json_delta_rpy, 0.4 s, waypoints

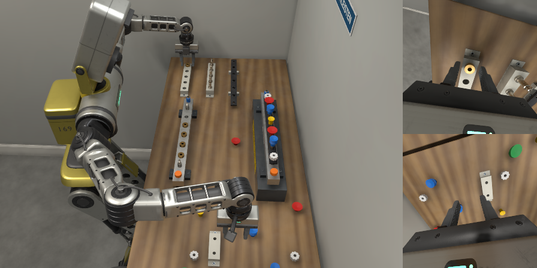R 468 -458 132, 0 1 -100, -99 11 0, 46. L 354 554 39, 0 0 -100, 99 -12 0, 44. Base. Camera 354 -1013 1113, 3 70 -71, 100 -5 -2

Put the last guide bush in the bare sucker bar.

{"left": {"position": {"x": 0.0, "y": -1.0, "z": -0.3}, "rotation": {"roll": 0.1, "pitch": 0.0, "yaw": 0.0}, "grip": 0.04}}
